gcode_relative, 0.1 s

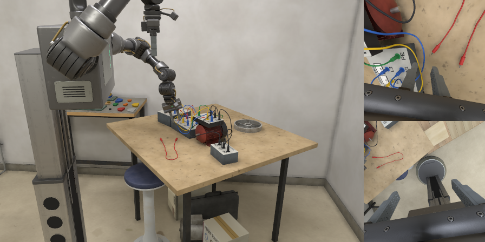R 312 54 583, 0 0 -100, 0 -100 0, 110. L 434 499 133, 26 16 -95, -96 -5 -27, 28. Base. Camera 303 -1136 709, 10 94 -34, 99 -10 0

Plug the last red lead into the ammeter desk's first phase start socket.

T2 G91 G1 X-0.2 Y0.9 Z-7.9 A2.3 B2.0 C-2.6 S28.4
